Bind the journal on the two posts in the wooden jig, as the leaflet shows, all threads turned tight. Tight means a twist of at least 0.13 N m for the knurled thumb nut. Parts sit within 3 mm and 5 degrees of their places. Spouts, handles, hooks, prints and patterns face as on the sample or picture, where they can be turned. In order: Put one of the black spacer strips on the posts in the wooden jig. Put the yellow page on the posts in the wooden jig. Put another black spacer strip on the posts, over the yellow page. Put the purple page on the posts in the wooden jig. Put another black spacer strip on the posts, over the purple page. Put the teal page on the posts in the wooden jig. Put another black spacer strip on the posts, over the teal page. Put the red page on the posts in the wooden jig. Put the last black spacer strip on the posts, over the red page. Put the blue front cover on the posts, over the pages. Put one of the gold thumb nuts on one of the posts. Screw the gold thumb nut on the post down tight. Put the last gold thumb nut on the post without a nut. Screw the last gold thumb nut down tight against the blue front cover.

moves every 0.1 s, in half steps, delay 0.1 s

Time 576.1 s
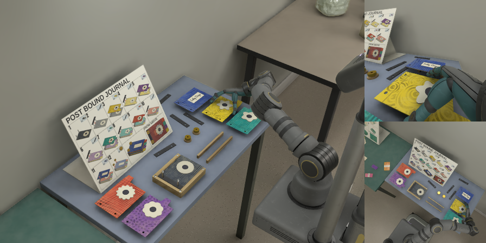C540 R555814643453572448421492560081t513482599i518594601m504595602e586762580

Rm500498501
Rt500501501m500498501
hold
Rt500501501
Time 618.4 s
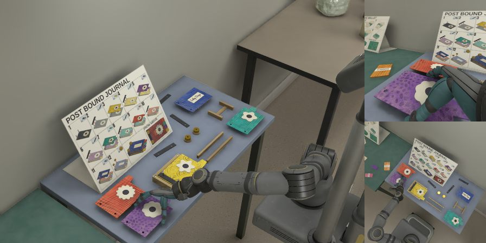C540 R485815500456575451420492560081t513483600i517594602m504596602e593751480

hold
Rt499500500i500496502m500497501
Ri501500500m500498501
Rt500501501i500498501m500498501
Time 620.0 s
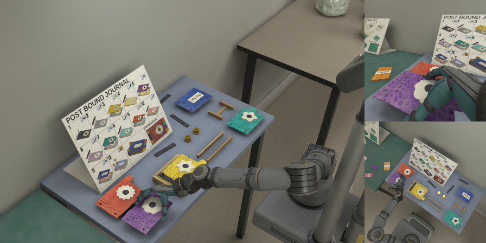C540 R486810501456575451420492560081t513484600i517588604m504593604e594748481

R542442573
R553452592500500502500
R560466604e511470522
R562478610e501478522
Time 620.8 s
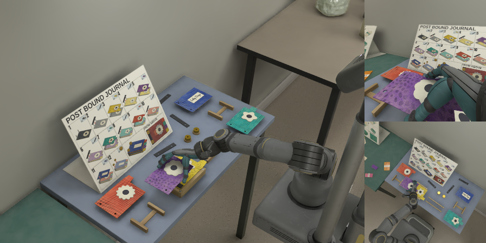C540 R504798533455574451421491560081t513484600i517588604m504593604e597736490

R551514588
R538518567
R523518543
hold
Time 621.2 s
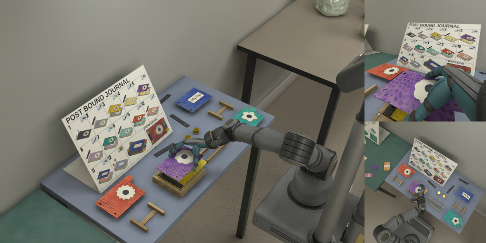C540 R512800547454574451421491561081t513484600i517588604m504593604e591734496

hold
hold
hold
hold
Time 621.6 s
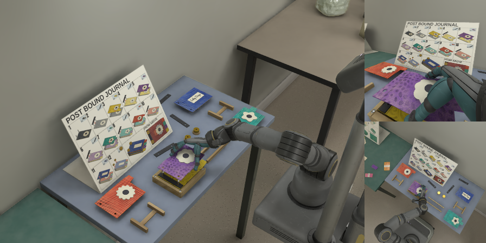C540 R513802549454574451421491561081t513484600i517588604m504593604e589734497

hold
R500500500
hold
hold
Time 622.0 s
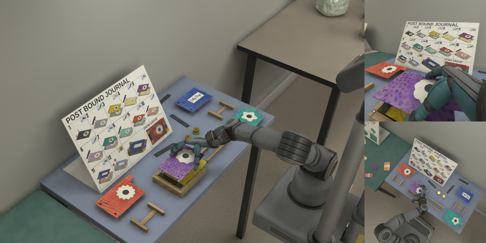C540 R513802549454574451421491561081t513484600i517588604m504593604e590734497

R500500502
hold
hold
R500506502502500502500
R502512504504500502500
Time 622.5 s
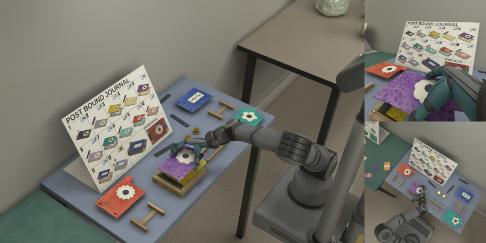C540 R513802549454574451421491561081t513484600i517588604m504593604e590735497

R502512504m500499500
hold
R500502502
hold
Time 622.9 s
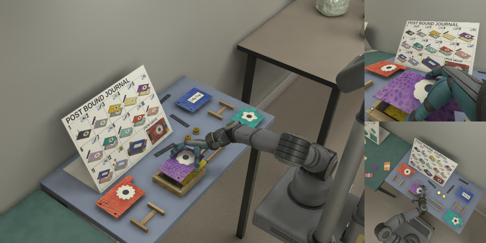C540 R513804549454575453421489560081t513484600i517588604m504593604e589736497

hold
hold
R502502502500502500500
R502504502
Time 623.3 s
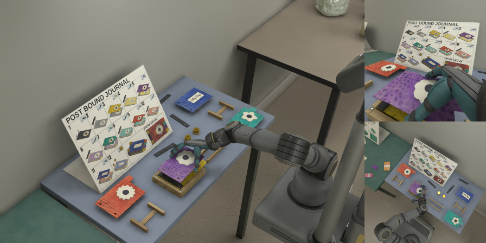C540 R513804549454575453421489561081t513484600i517588604m504593604e589736497

R500508502
R500510502
R500510502
R500510502502500498500
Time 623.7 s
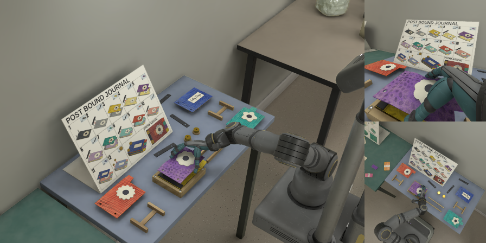C540 R513805549453575453422489561081t513484600i517588604m504593604e588736497

R500512502
R500512502
R502512504502500498500
R502510502
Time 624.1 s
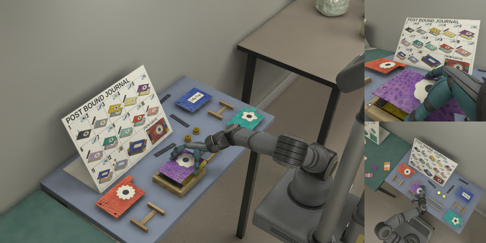C540 R513807549454576454422489561081t513484600i517588604m503593604e587737496

R502510500
hold
R500504502
hold
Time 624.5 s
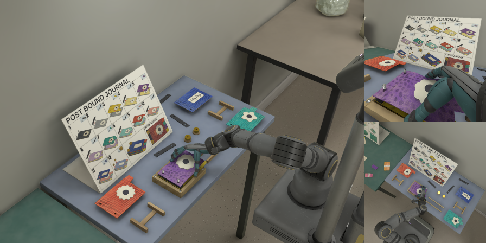C540 R513809549454577455422489561081t513484600i517588604m503593604e586738496

hold
Rt499500500
hold
hold
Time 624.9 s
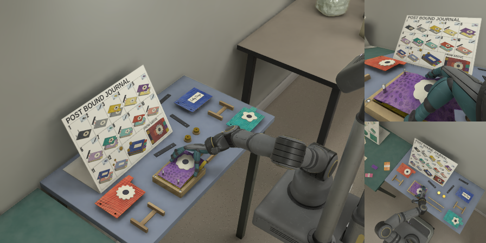C540 R513809549454577455421489561081t513484600i517588604m503593604e586738496

Rm500499500
Rt500501500m500500501
Rt500499499i500501499m500501499
Rt500498499i500502499m500502499
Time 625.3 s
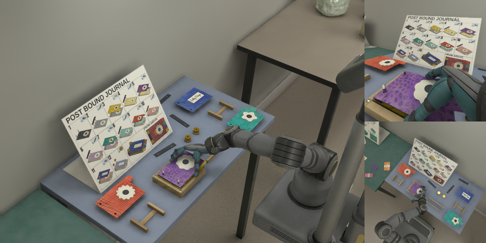C540 R513809549455577455421490561081t513484600i517588604m503593604e586738496

Rt498498499i500503498m500502498
Rt501497499i500504498m500503498
Rt502494496i500510494m500507494
Rt503495497m500506495
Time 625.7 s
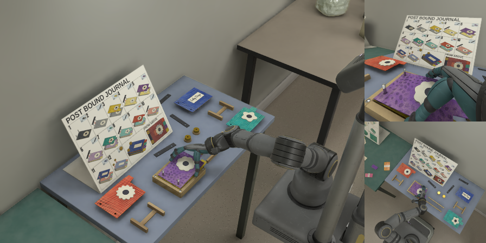C540 R513809549454577455421489561081t512481599i517591602m503596602e586738496

Rt497498498i500507496
Rt498500499i500504498m500502499
R500492502
R500478502
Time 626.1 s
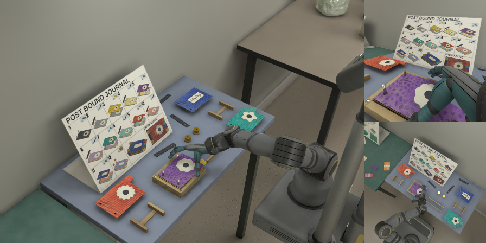C540 R513809549454577455421489561081t512477596i518600597m503602598e586738496

R500462500e520486495
R500452500
R500460502
R500476504
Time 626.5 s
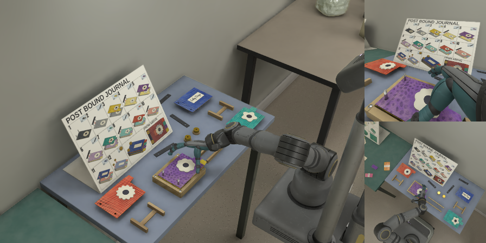C540 R513804549455577455421490561081t512477596i518601597m503602598e589736496

hold
R500496502
hold
hold
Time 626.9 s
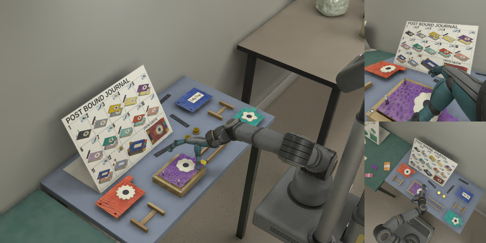C540 R513801549455577455421490561081t512477596i518601597m503602598e591735496

R500500502m500499501
Rt501503502i499497502m500487502
Rt502506505i497492505m500454495
Rt500510506i496489506m501442477
Rt499510506i496490505m502452465
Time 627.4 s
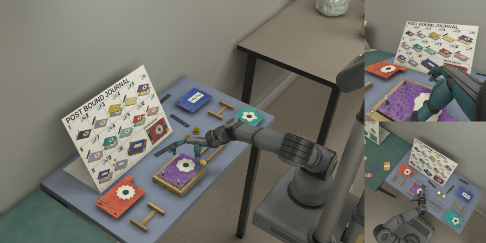C540 R513801549454577455421489561081t513481599i516597600m503572598e591735496

Rt500507504i498494503m502477470
Rt500504502
hold
Rm500499498
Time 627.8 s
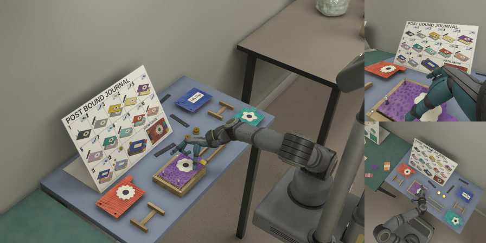C540 R513801549454577455421489561062t513489603i513589604m505537564e591735496

R498500514502496498500t500507501i500495501
R497498536504490496500t500510499i500490499
R496498560508482494500t500511495i500489495
R495498576512472492500t500512488i500488488
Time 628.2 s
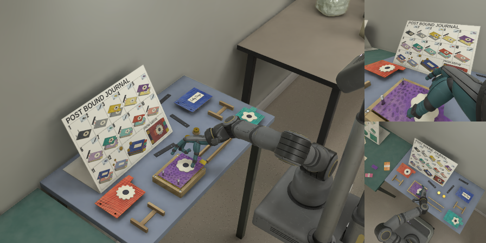C540 R513801552457578454419490558048t513498604i513581604m505536563e589735498

R495500582516464489500t500511488i500489488
R495500582518460489500t500511491i500490492
R495500578520460489500t501511496i501490497
R496500574522462489500t501509498e452534572
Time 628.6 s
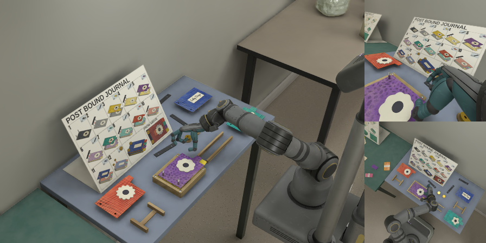C540 R512801566472585455408490538027t513512591i513566592m505536563e578737510

R496500570522462489500t501505500i501495500e458536565
R496500568524462491500t500501500i500496500e466536565
R494500566526462493500i500497500e474532563
R496502564526464495500t500501500e480530561
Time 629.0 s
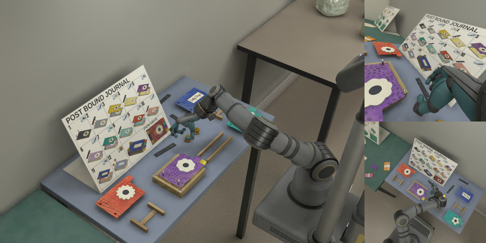C540 R511802579487592462401492514017t514518591i514559592m505536563e570743523

R496502562528464497500t500503500e484528557
R496502560528464499500t500501499i500498499m500500499e488526552
R496502558530464501500t500501500i500499500e490526550
R498502558530466501500t500501499i500498499
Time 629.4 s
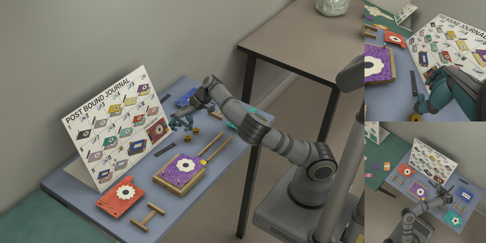C540 R511802590496597477401494491015t514519591i514557591m505536562e567749533

R498504556530466503500i500499500m500500498
R498506556530468505500t500501500i500501500m500500501
R498508556530466507500m500500501
R500508558530468509500
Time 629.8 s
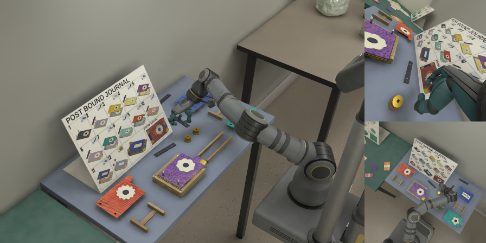C540 R510803599498600492404495472013t514521590i514557591m505536561e566753542

R500510558530468511500
R500510558530468513500
R502514556530468513500
R502516558531468515500
